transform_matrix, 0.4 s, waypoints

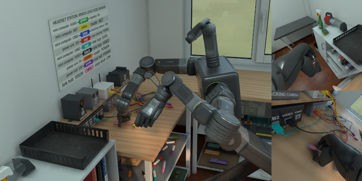R 554 -161 -5, 17 -1 -99, -11 -99 -1, 0, tips 18 36 106, 19 59 108, 6 43 74, -10 40 66, -21 39 60. L 401 336 268, 35 -22 -91, -53 -85 0, 7, tips 17 -31 107, 18 -62 108, 6 -43 74, -10 -40 66, -22 -39 60. Base. Camera 331 1512 907, 6 -92 -38, -100 -5 -6
right matrix: 0.980 -0.106 0.171 0.554 -0.106 -0.994 -0.013 -0.161 0.171 -0.006 -0.985 -0.005; gripper: 0.000; thumb: 0.018 0.036 0.106; index: 0.019 0.059 0.108; middle: 0.006 0.043 0.074; ring: -0.010 0.040 0.066; little: -0.021 0.039 0.060
left matrix: 0.776 -0.526 0.348 0.401 -0.478 -0.851 -0.219 0.336 0.411 0.003 -0.912 0.268; gripper: 0.007; thumb: 0.017 -0.031 0.107; index: 0.018 -0.062 0.108; middle: 0.006 -0.043 0.074; ring: -0.010 -0.040 0.066; little: -0.022 -0.039 0.060
base: 0.000 0.000 0.000

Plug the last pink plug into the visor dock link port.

right matrix: 0.980 -0.106 0.170 0.554 -0.106 -0.994 -0.012 -0.161 0.171 -0.006 -0.985 -0.006; thumb: 0.019 0.045 0.100; index: 0.020 0.048 0.101; middle: 0.006 0.043 0.072; ring: -0.010 0.040 0.065; little: -0.021 0.039 0.059
left matrix: 0.776 -0.526 0.348 0.400 -0.478 -0.851 -0.218 0.336 0.411 0.003 -0.912 0.268; gripper: 0.006; index: 0.017 -0.063 0.107; middle: 0.006 -0.044 0.074; ring: -0.010 -0.040 0.067
